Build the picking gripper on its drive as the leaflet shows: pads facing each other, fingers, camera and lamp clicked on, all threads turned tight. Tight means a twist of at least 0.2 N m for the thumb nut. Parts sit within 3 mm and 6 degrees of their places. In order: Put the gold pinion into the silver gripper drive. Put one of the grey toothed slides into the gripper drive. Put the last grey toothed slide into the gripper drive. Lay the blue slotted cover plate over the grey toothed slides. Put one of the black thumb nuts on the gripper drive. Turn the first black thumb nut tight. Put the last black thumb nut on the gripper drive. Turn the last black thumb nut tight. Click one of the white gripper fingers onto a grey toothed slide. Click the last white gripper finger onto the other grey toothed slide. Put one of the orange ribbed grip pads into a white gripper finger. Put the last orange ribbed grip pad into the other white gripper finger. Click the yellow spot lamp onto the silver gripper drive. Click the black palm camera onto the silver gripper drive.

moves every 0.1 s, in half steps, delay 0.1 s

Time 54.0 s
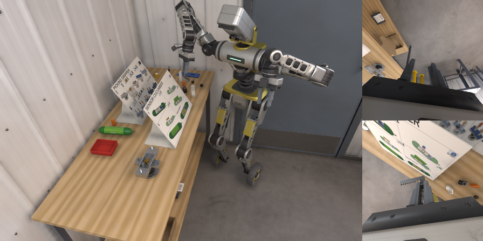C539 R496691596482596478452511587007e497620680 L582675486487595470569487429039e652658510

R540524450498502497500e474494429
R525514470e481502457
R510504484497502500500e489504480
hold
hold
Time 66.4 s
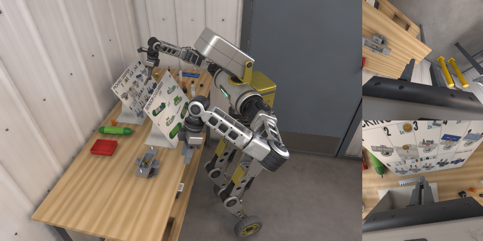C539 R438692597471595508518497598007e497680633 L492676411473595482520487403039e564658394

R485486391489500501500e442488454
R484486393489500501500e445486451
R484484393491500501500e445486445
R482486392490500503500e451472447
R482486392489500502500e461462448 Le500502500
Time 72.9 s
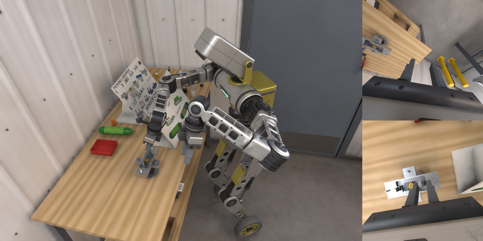C539 R443726479466594509526500596020e471677545 L492676411473595482520487403039e564658394

hold
hold
R495486502500500500540
R487468506500500500540
R466450518500500500540
R447440532500500500517
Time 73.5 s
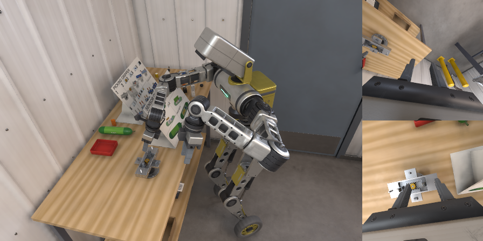C539 R440720481466594509526500596075e471673546 L492676411473595482520487403039e564658394

R435438547
R432444557
R434452568
R439460578
R448468590
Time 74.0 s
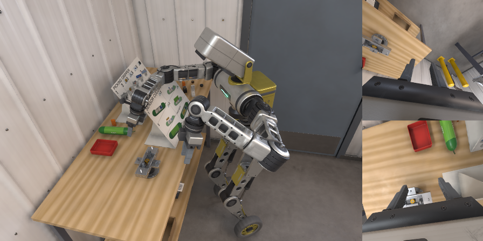C539 R423706495466594509526500596078e468667555 L492676411473595482520487403039e564658394

R460478596
R471486602
R480494605
R489500606
R496504609
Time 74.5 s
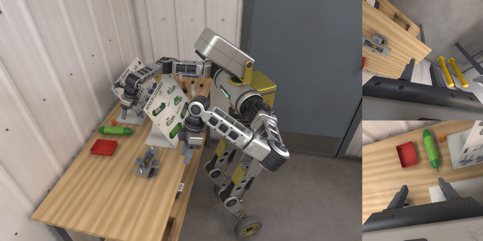C539 R415702523466594509526500596078e467666578 L492676411473595482520487403039e564658394

R503506609
R507508608
R510510605
R515510605498502499500
R518510606
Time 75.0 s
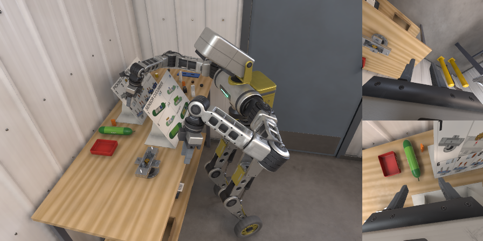C539 R416704553466594509526501596078e473669604 L492676411473595482520487403039e564658394

R520510606
R523512605
R525512604
R527510605
R530508603
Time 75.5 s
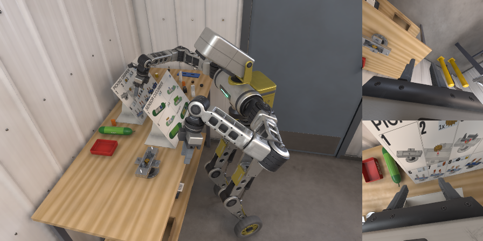C539 R423707586466594508527501596078e493673629 L492676411473595482520487403039e564658394

R532510602503502499500
R532510602
R534508603503502499500
R538508604505504498500
R541508603505504498500
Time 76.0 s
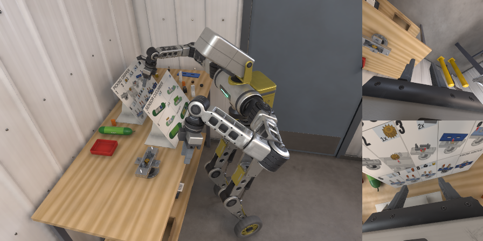C539 R432709612467594511528499596078e509674640 L492676411473595482520487403039e564658394

R541510601506502496500
R541510601508502496500
R543508602510504497500e559504514
R546508600510504495500e553506512
R548508599511504493500e551504507
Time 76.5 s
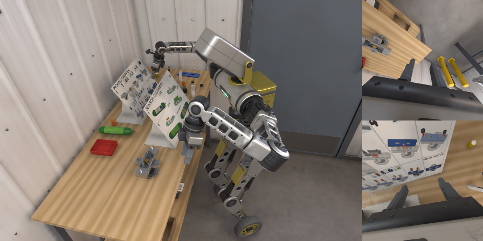C539 R444712640470594518531492595078e528673646 L492676411473595482520487403039e564658394

R550510600510504495500e549502506
R553512599508504494500
R554510595508504494500
R555510593506504494500
R557512592
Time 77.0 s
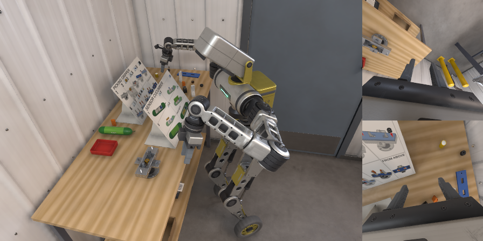C539 R458714667476593527533482593078e542674647 L492676411473595482520487403039e564658394

R560514590501502498500e539506499
R563514587500502500500e537510496
R564516584497502501500e536508493
R568522579492502504500e531508496
R569526575489500507500e527514495
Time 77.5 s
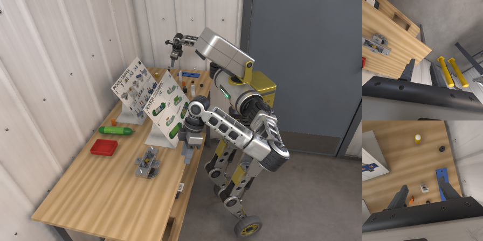C539 R478720693477594524535485592078e553675646 L492676411473595482520487403039e564658394

R569532570489500507500e521518495
R569540564489500509500e511522498
R565556556490500509500e507530498
R558570546491500507500
R540582531494500506500
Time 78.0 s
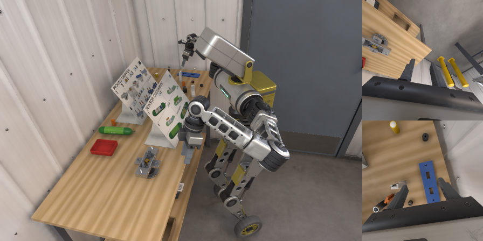C539 R495731709470594515536497593078e557681645 L492676411473595482520487403039e564658394

R524586517497500503500
R512566508
R503540503
R500520500
hold
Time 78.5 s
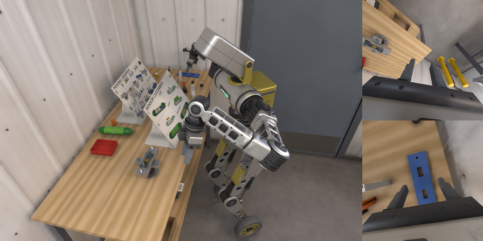C539 R499749713468594513536500593078e554688644 L492676411473595482520487403039e564658394

hold
R500500500
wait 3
R501508498
R499518497497500501500
R499528497
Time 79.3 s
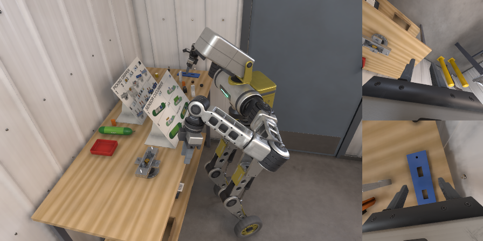C539 R499750712468594513536500593078e553689644 L492676411473595482520487403039e564658394

R499532497
R501528498
R500520500
R500510500
hold
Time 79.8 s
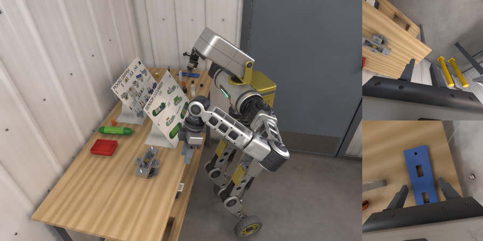C539 R499757712467594512536501593078e552692644 L492676411473595482520487403039e564658394

hold
R502500501
R502500501500500500460
R500500500500500500460
R500500500500500500460
R500500500500500500490e499508497
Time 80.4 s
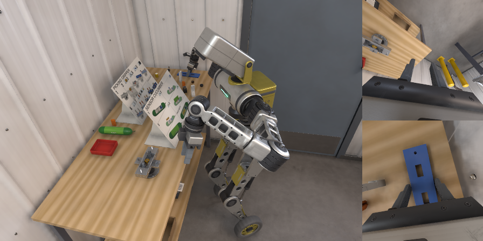C539 R499757712467594512536501593057e552692644 L492676411473595482520487403039e564658394

R500500500500500500490
R500500500500500500490
hold
hold
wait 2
R500486500
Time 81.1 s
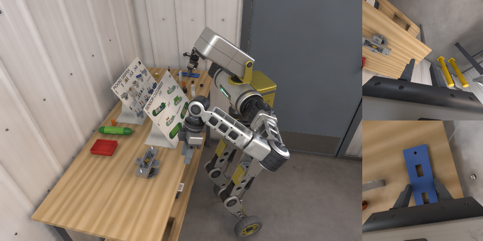C539 R499757712467594512536501593057e552693643 L492676411473595482520487403039e564658394

R498466499501498498500
R495436496501490496500
R491414490502482494500
R479404482505478493500
R467406472507478492500e502464507
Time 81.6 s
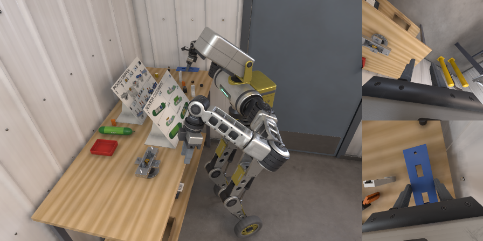C539 R497739710470595510525497597057e554684645 L492676411473595482520487403039e564658394

R456416462510478491500
R449426453510478491500
R444436442511478491500
R437444436511478491500
R437454432513478492500e482488502
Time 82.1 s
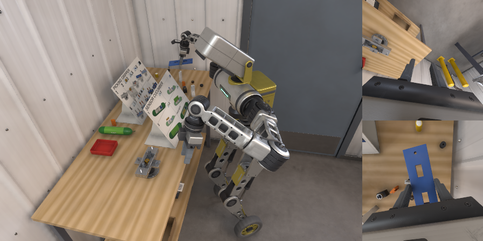C539 R482719696477596515503486599057e553675646 L492675411473595482520487403039e564658394

R439460426513478494500
R440466422512480496500
R441470420512480496500
R440472416511478498500
R443476413509478499500e465498503
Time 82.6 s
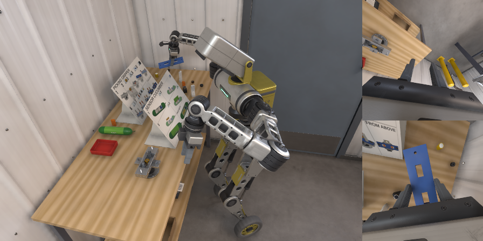C539 R465710674478595522482474595057e547672646 L492676411473595482520487403039e564658394

R446478411507480498500e463504502
R447480410506480500500
R449480408504480501500
R452482407502480501500
R450484405500480500500
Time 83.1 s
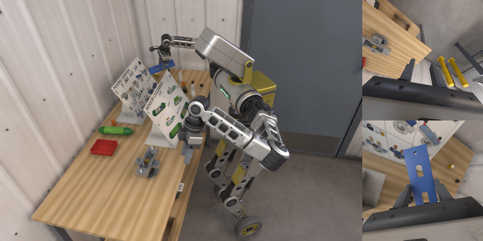C539 R451705649473594522464469588057e534672646 L492676411473595482520487403039e564658394

R451484403497480501500
R456484402496480501500
R458486401494480500500
R458486401494480500500
R459486399492480499500
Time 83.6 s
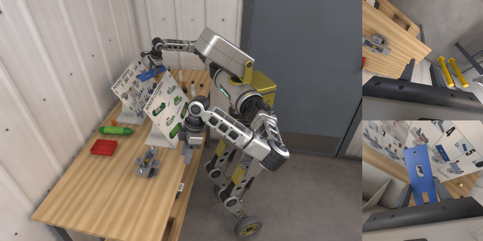C539 R440701624470594514449472581057e521672644 L492676411473595482520487403039e564658394

R461484398490480499500
R463484398490482499500
R465484399490482499500
R468484398491482497500e435494456
R471480395491484497500e436488452
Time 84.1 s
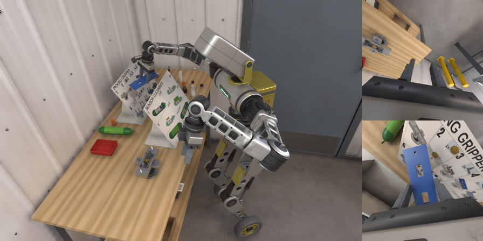C539 R428697593472596499433481572057e497673633 L492675411473595482520487403039e564658394

R475476394491484497500
R485474395491484497500
R494470396491484497500
R506466398491484497500
R516464398491486495500
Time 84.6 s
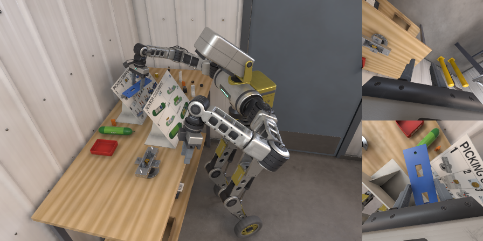C539 R425689564476596486422490562057e482669618 L492676411473595482520487403039e564658394

R524466400493486495500
R526468399492486497500
R526470399492488497500
R525474397493488495500
R521478395494488498500
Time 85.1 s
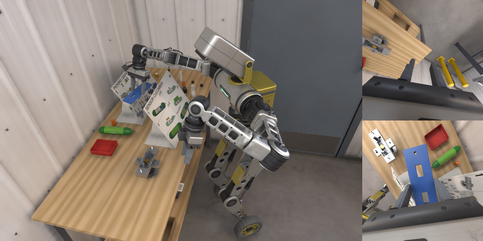C539 R431682538482596478416496554057e474666605 L492676411473595482520487403039e564658394

R520482395494488498500e479480431
R519488396494488498500
R517494396496490499500
R515502395496490499500
R513510395496490501500
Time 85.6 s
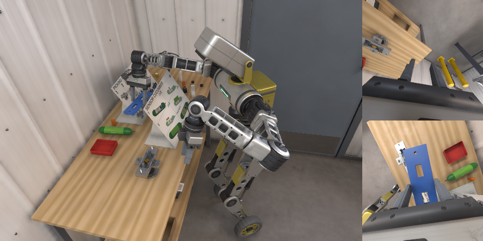C539 R436679509487595473410500544057e468661584 L492676411473595482520487403039e564658394

R513522396496490501500
R513534401497492501500
R511550408497492501500
R509564419497492501500
R508578435497492501500
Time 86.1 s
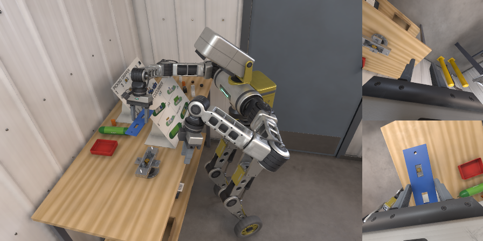C539 R440690479490595469406501535057e468664560 L492676411473595482520487403039e564658394

R506590447497492501500
R503596461496492501500
R503600473497492501500
R501600484499492502500
R501592492497494501500
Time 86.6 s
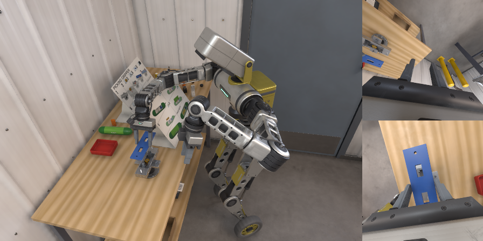C539 R441717469491594467404501528057e468678555 L492676411473595482520487403039e564658394

R501566498498496499500
R500538500
R500518500
hold
R499500502
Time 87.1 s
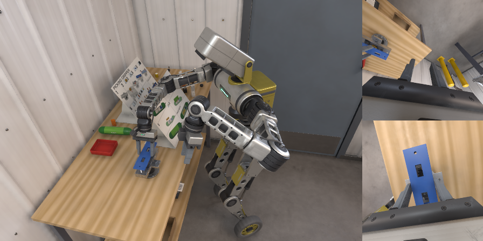C539 R441728468492594466403501526057e469684555 L492676411473595482520487403039e564658394

hold
hold
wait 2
R500504500
R500508500
R502510501
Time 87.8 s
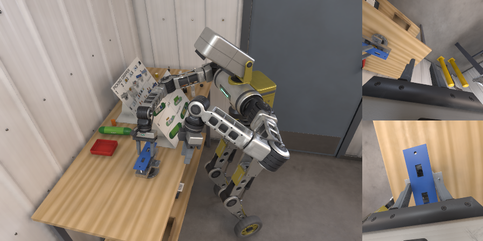C539 R441729469492594466404501526057e469684555 L492676411473595482520487403039e564658394

R502510501
R500512500
R500512500
R500508500
hold
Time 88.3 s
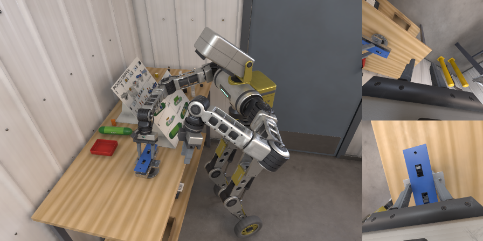C539 R441732469492594466404501526057e469686555 L492676411473595482520487403039e564658394

hold
hold
R500506500
R500516500
R500522500
R500518500
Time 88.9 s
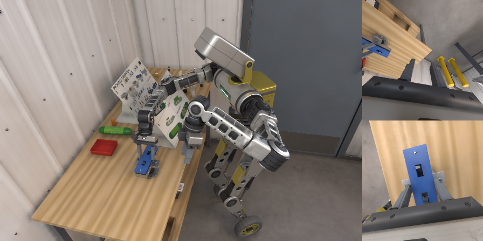C539 R441735468492594466404501526057e469687555 L492676411473595482520487403039e564658394

R502510501
hold
hold
hold
R500502500500500500513
hold
